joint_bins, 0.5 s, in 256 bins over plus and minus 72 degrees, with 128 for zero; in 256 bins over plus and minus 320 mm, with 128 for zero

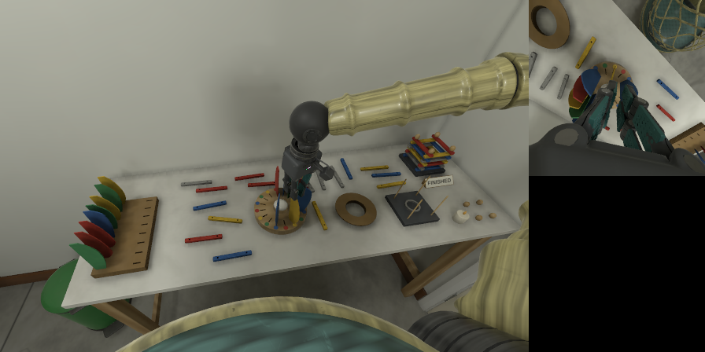R joints 124 58 54 137 -87 -71 55, 527 -216 214, 9 2 -100, -32 95 0, 12. Torso joints 660. Base. Camera 127 -22 729, 66 -18 -73, -26 -97 0

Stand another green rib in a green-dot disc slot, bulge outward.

122 108 137 125 132 134 126 27 128 128 128 128
